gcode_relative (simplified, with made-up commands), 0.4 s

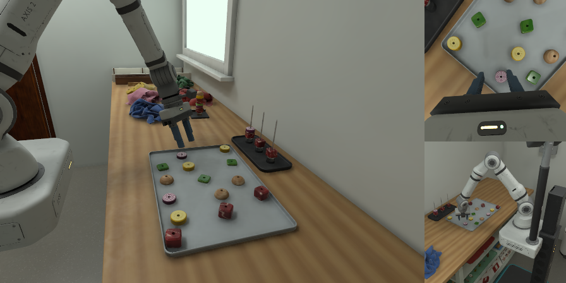R 511 163 61, 26 -28 -93, -73 -69 0, 50. Base. Camera 334 -575 412, 31 85 -42, 94 -33 4

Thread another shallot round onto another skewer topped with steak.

G91 G1 X-14.1 Y-2.5 Z-7.0 A0.0 B0.0 C-1.1 S50.2
